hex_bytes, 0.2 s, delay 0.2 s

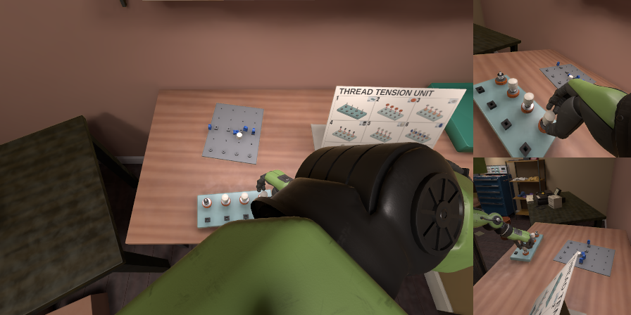R 96 704 237, -26 96 -12, -43 0 90, 25, tips 11 27 124, 25 67 126, 7 67 125, -10 43 56. Base. Head -40 62. Camera 785, 0 88 47, 100 0 0

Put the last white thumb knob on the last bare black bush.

800800800800800800AC57FA80880D800800800800800800801802834800800800800800
